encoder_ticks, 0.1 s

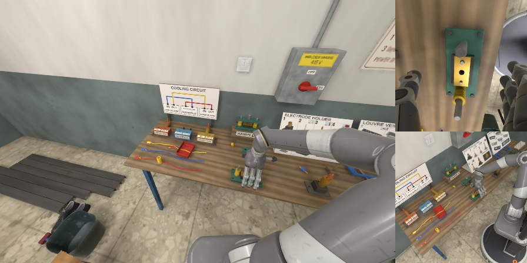R joints 83 33 74 124 -60 58 -163, 475 -159 83, 7 -2 -100, -96 27 -8, 149, tips 0 -87 178, 30 92 177, 0 85 179, -30 92 178. Torso joints 665. Base. Camera 26 154 746, 78 -2 -63, -3 -100 0
2991,2427,2887,3457,1370,2712,192,149,0,-87,178,30,92,177,0,85,179,-30,92,178,665,0,0,2048

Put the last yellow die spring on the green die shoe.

2993,2425,2890,3457,1372,2714,190,152,0,-89,176,30,87,178,0,87,178,-30,88,178,665,0,0,2048
